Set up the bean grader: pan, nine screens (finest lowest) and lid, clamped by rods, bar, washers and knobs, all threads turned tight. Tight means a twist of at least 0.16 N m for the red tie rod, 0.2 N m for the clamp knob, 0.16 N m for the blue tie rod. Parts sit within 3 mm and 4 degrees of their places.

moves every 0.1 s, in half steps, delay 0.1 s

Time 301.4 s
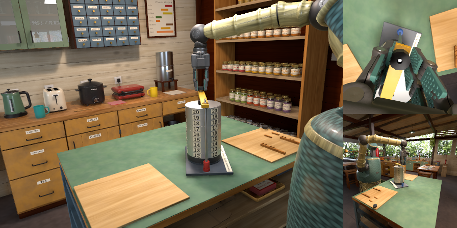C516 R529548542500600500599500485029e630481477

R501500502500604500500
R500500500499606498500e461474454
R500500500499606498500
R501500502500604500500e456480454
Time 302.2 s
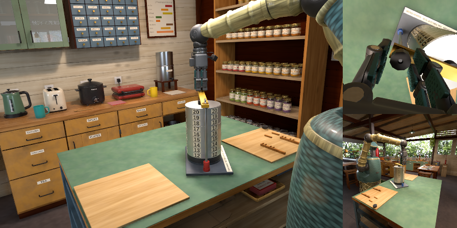C516 R529548542500600500504500400041e614472459

R499500498500492500500
R497500499500456500500e523508524
R497500499500418500500
R503500501500402500500e544520548
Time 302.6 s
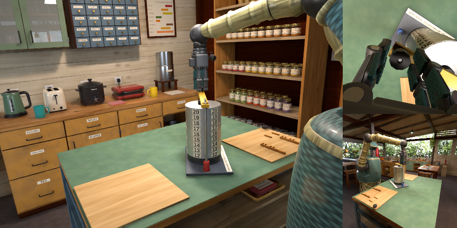C516 R529548541500600500526500403041e616472461

R502498499500398500500
R499500498500398500500e540524548
R497500499500400500500
R500500500500400500500e532530544
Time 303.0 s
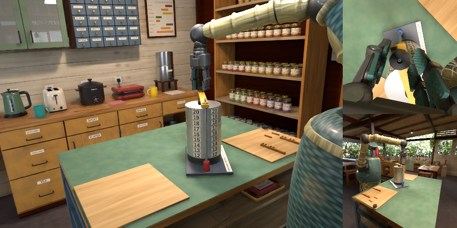C516 R529548542500600500586500449041e625477471

R500500500500400500500
R499500498500400500500e528532543
R497500499500400500500
R500500500500400500500
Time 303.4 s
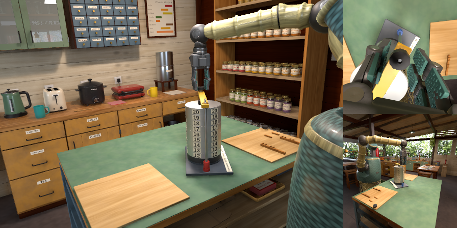C516 R529548542500600500597500523041e632483480

R500500500500398500500e521534537
R499500498500398500500
R500502500500400500500e516536535
R499500498500400500500
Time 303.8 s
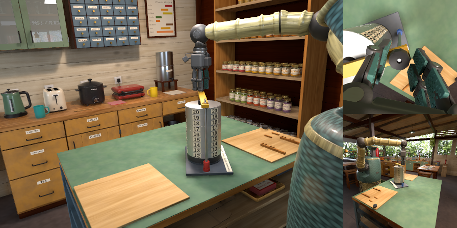C516 R529548542500600500553500585041e637490488

R499500498500398500500e513534531
R499500498500398500500
R500500500500400500500e508534529
R500500500500400500500
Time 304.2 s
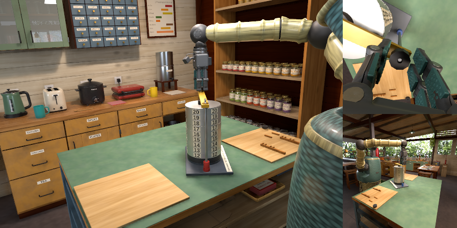C516 R529548542500600500479500598041e639497494

R499500498500398500500e505532526
R497500499500398500500
R499502498500400500500e503532522
R500500500500400500500
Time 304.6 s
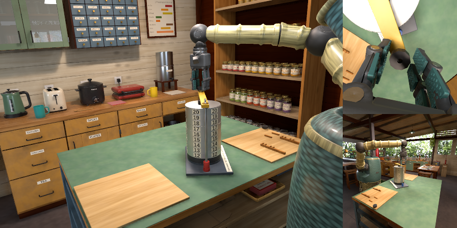C516 R529548542500600500417500555041e641504500

R500500500500400500500e502530518
R499500498500400500500
R499500498500406500500e501528516
R500500500500440500500
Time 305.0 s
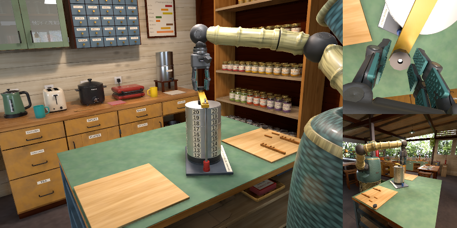C516 R529548542500600500402500482041e641511504

R500500500500480500500
hold
R499498498500500500479
hold
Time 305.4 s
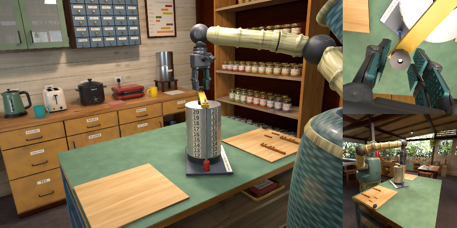C516 R529548542500600500406500465041e641513505

hold
hold
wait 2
R500502500500544500500
R500502500500588500500e500478487
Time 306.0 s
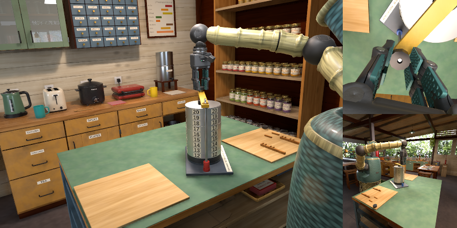C516 R529548542500600500406500465029e641513505

R500502500500602500500
R500502500500602500500e498472482
R500502500500602500500
R500502500499602498500e495470480
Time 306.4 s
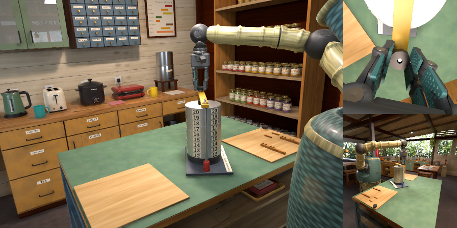C516 R529548542500600500406500535029e641507502

R500502500499600498500
R500502500499600498500e494470477
R500502500499602498500
R500502500499602498500e490470476
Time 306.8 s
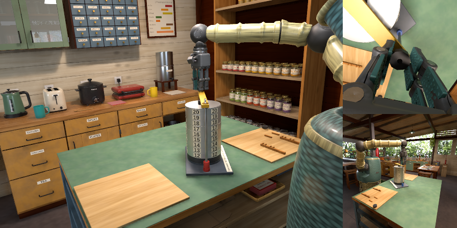C516 R529548542500600500457500590029e640501497

R500502500499602498500
R500502500500602500500e488468472
R500502500500600500500
R500502500499600498500e485470469
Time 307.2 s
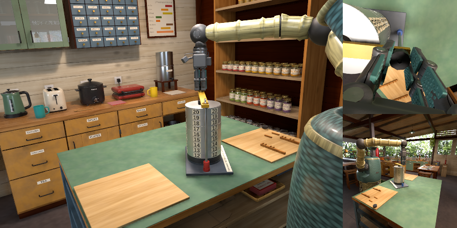C516 R529548542500600500533500594029e638493491

R500502500499602498500
R500502500500600500500
R500502500500600500500e479470465
R500502500500602500500
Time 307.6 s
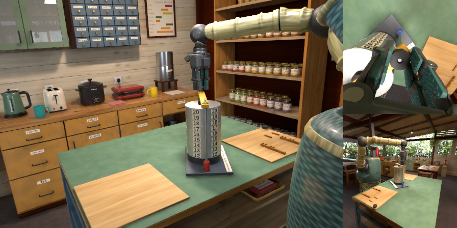C516 R529548542500600500589500545029e634486484

R501502502500602500500e474470462
R500502500500600500500
R500502500500602500500e469472460
R500502500499602498500
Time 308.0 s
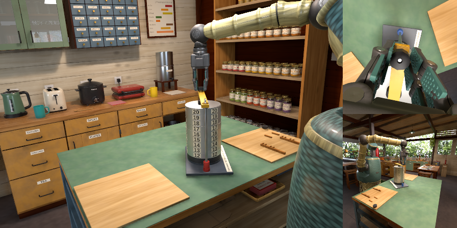C516 R529548542500600500595500470029e629480475

R500502500499602498500
R500502500499600498500e462478456
R501502502499600498500
R501502502499594498512
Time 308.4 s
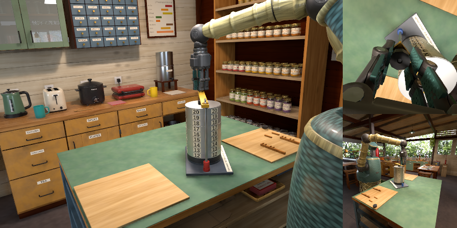C516 R529548541500600500547500412029e621474466

R501502502499560498500e472492474
hold
hold
R499498498502492499500
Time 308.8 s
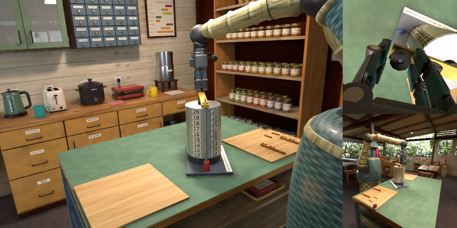C516 R529549542500600500503500400041e615472460

R497498497502456499500
R497498499500418500500e536514538
R503500501500402500500
R503502501500400500500e544524548
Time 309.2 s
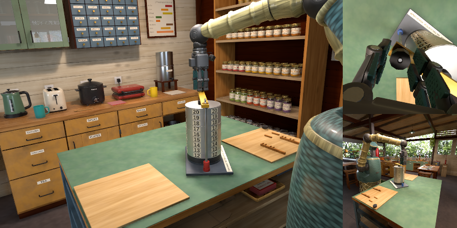C516 R529548541500600500535500406041e619473464

R497500497500400500500
R497500499500398500500
R500500500500398500500e533530546
R500500500500400500500
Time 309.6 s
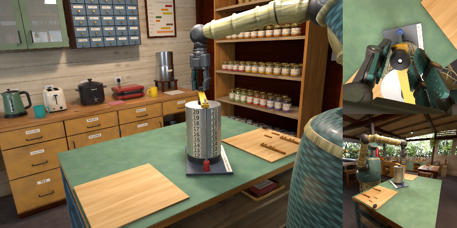C516 R529549542500600500591500457041e627478473

R500500500500400500500e528532543
R499500496500398500500
R499500498500398500500e522534539
R500500500500400500500
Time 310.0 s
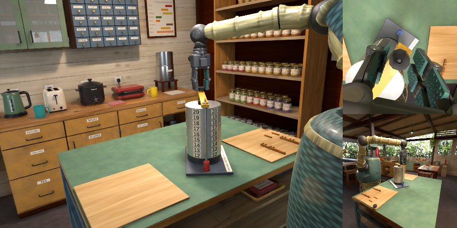C516 R529548542500600500594500533041e634485483

R500500500499400498500e517536536
R499500498500400500500
R499502498500398500500
R500500500500398500500e510534530
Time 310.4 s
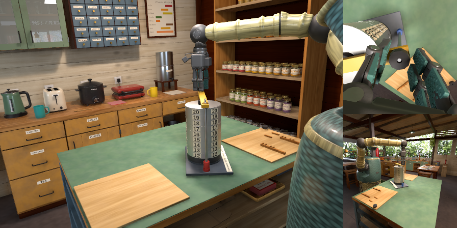C516 R529548542500600500545500589041e638493490

R497500499500398500500
R500502500500400500500e507534527
R499500498500400500500
R499500498500400500500e507532525
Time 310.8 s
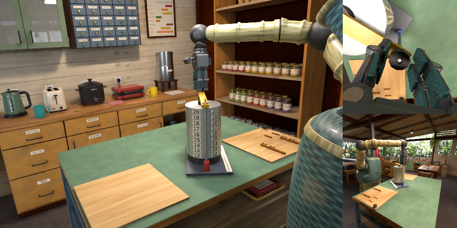C516 R529549542500600500470500595041e640500496

R497500499500400500500
R500502500500398500500e503532522
R500500500500398500500
R500498500500400500500e502530518
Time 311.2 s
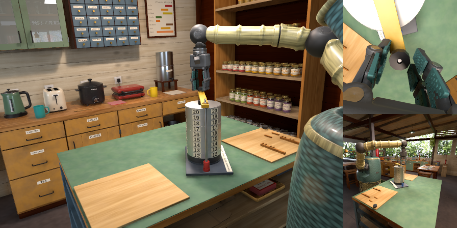C516 R529549542500600500412500547041e641507501

R499500498500398500500
R499502498500406500500e501528516
R500500500500442500500
R500498500500480500500
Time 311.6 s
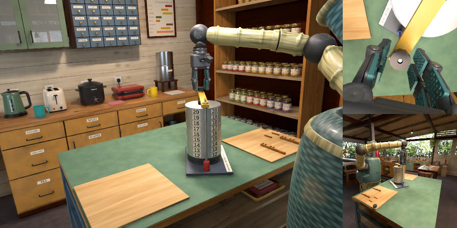C516 R529549542500600500403500474041e641513505

hold
R499500498500502500479
hold
R500500500500500500500
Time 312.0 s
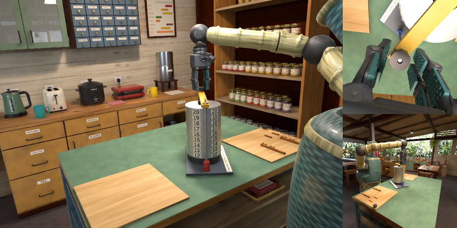C516 R529548542500600500406500466040e641513506

hold
hold
hold
R500500500500546500500
R500500500500590500500e500478487
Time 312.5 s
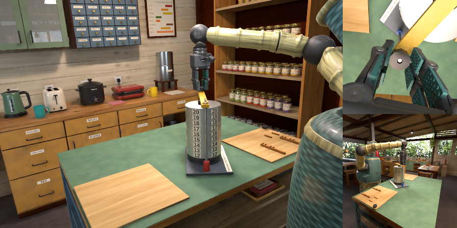C516 R529549542500600500406500466031e641513506

R500500500500606500500
R500500500500606500500e498470482
R500500500500606500500
R500500500500606500500e495470480
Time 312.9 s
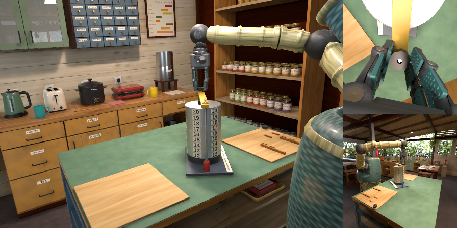C516 R529549542500600500407500538031e641508502

R500500500499608498500
R500500500499606498500e492468475
R500500500500606500500
R500500500500606500500e491468474
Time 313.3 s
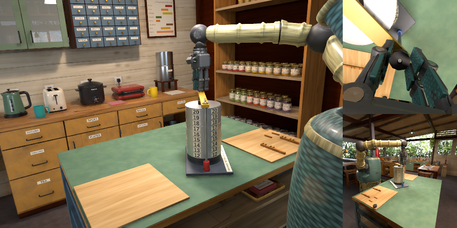C516 R529549542500600500464500593031e640501497

R500500500499608498500
R500500500499606498500e488466470
R500500500500606500500
R500500500500606500500e486466467
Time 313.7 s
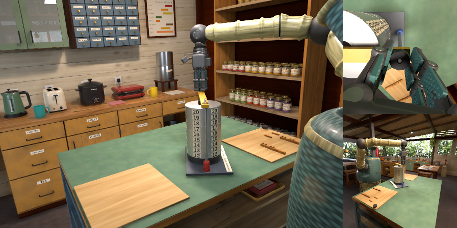C516 R529549542500600500543500590031e638493491

R500500500500608500500
R500500500500606500500e479466463
R500500500499606498500
R500500500499602498500e474470462
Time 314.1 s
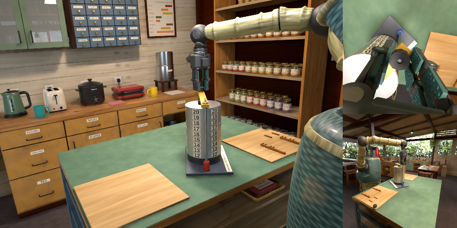C516 R529549542500600500595500531031e634486483

R500500500501580497500
R500500500500558500500
R500500500500548500500
R500500500499546498500e485488482
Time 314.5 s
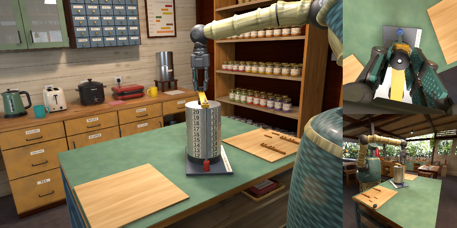C516 R529549542500600500595500470031e629480476

R500500500499548498500
R500500500500546500500
R500500500500534500500
R500500500499522498500e491498493
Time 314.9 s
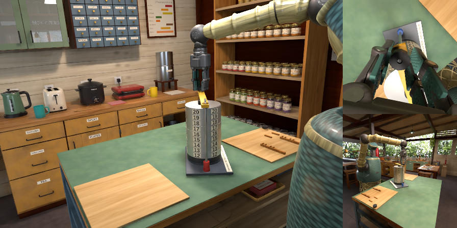C516 R529549542499600500579500439031e626477472

R500500500500494500500
hold
hold
hold
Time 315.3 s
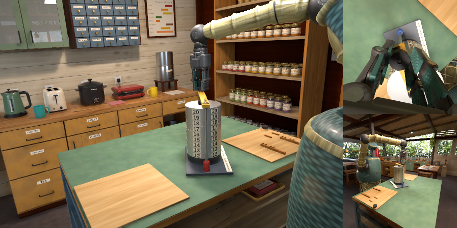C516 R529549542500600500577500436031e626477471

hold
R500500500500504500500
R500500500500508500500
hold
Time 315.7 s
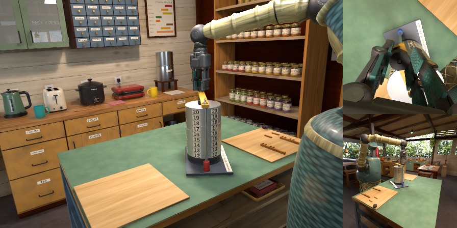C516 R529549542500600500576500435031e626477471

hold
R500500500500504500513
hold
R497500499500502500500
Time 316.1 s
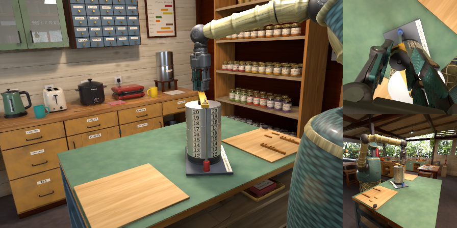C516 R529549542500600500575500434042e626477471

hold
R500496500
R502476499
R503456501500496500500
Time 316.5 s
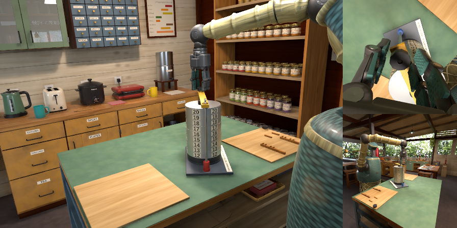C516 R529548542500600500575500434044e625477471

R513452508500484500500
R527464518500470500500
R545486533500452500500
R561508540500438500500e562524544
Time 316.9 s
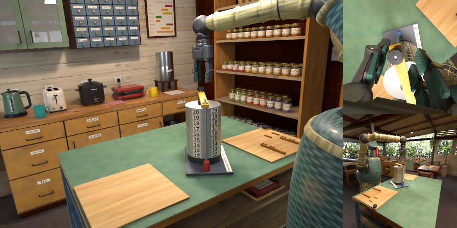C516 R534539544499600500585501447044e628476471

R566522543500430500500e570530550
R568524544500428500500e567532547
R566526543500428500500e566534543
R565528541502428499500e564538539
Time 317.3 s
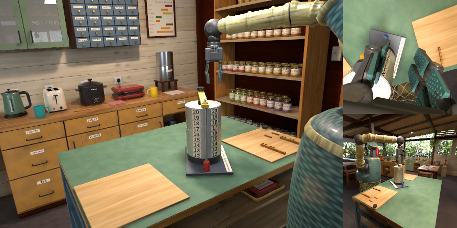C516 R548544554499600500600501498044e642482480

R565532541502428499500e562540538
R565532541500426500500e559540537
R565536541500428500500e559542535
R566538538502428499500e557544531
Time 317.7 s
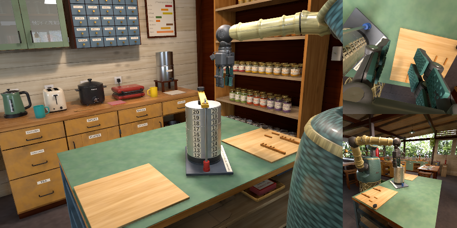C516 R563551563499600500586501551044e656491489

R566542538501428497500e555546530
R564542539500428500500
R564546539500428500500
R564548537502426499500
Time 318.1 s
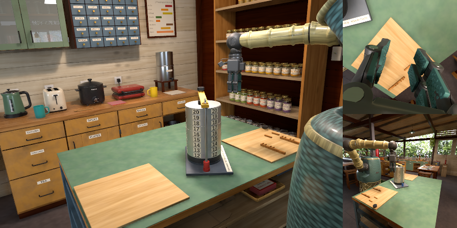C516 R577560572499600499547501589044e669501495

R563552535502428499500e552552522
R562554533500428500500e552556522
R563560535500428500500e548552517
R563560535502428499500e547550513
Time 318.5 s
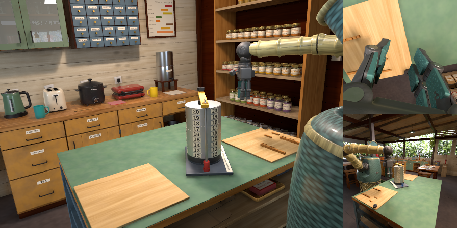C516 R592572580500600499493501600044e680512500

R562562532502428499500e546550512
R564564531500428500500e544550510
R564566533500428500500e541550509
R562566533502428499500e539550508
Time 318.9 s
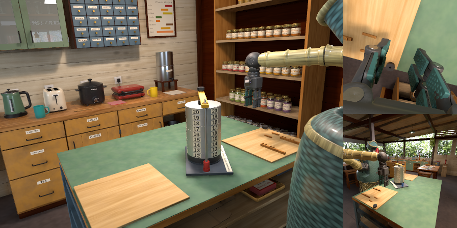C516 R606586587500600499442500581044e690523503

R562566532502426499500e538550506
R562566532502428499500e535548505
R561568530502432499500e531544504
R553568526500438500500e527544503
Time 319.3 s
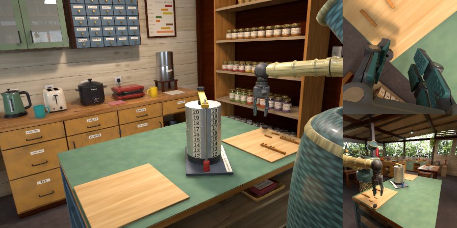C516 R620601595500600500408500539044e698534505

R534560518500458500500
R516546509502480499500
R503524501
R499506498
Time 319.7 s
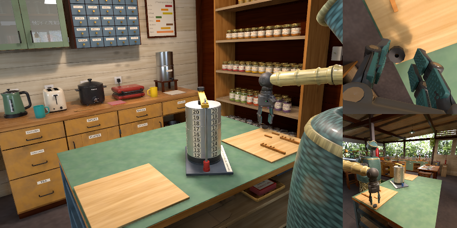C516 R627614598500600500401500512044e702542506

hold
hold
R500498500500506500500
R501498502500512500500
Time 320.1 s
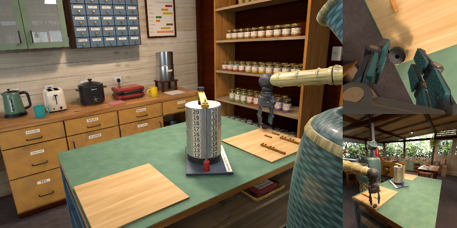C516 R627614598500600500401500513044e702542506

R501498504500520500500
R501502504500526500500
R502506506500528500500
R502508506500526500500
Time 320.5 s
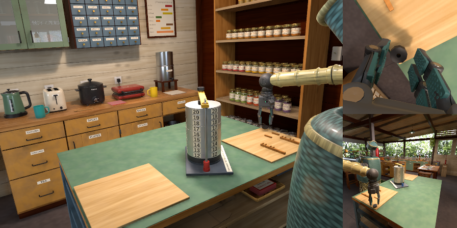C516 R627614599500600500404500529044e701541506

R501514502500520500500e499510504
R500522500500512500500
R500528500500506500500
R500528500
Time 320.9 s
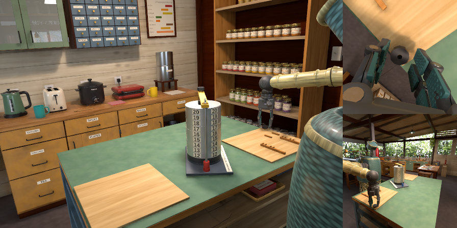C516 R628618600500600500409500542044e701543507

R499518498
R499506498
hold
R497498499500500500476
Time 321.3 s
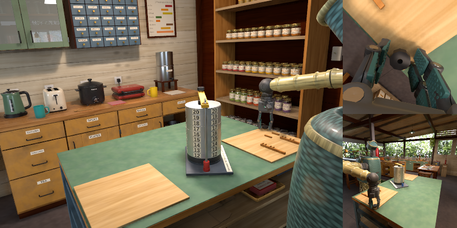C516 R628622600500600500409500542044e701544507

hold
hold
hold
hold
hold
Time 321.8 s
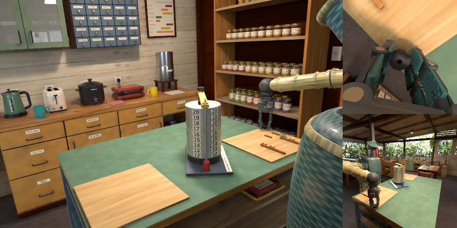C516 R628622600500600500409500542031e701544507

R499476498
R498452494500498500500
R485432480500492500500e505478490
R469428460500486500500
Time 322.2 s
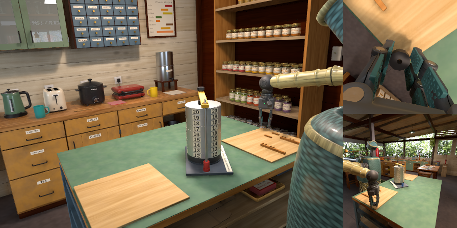C516 R627615599500600500409500541031e701542506

R454436442500478500500
R444446429500472500500
R439450422499470498500e503478490
R438450420497472499500
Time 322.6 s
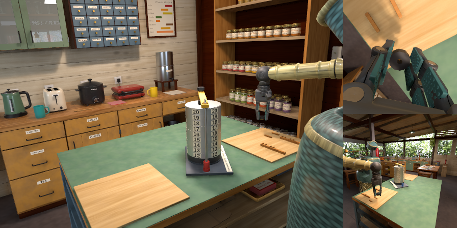C516 R617602586500600501403500524031e703535503

R439452422498472501500
R439452422498470501500
R439450422498470501500e490476495
R439450422498470501500e488478496
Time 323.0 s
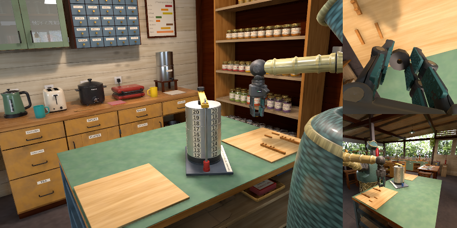C516 R604591569500600501400500502031e702529501

R439452422498470501500e484476495
R439452422498470501500e478472497
R439452422498470501500e476472498
R439450422498470501500e472470497
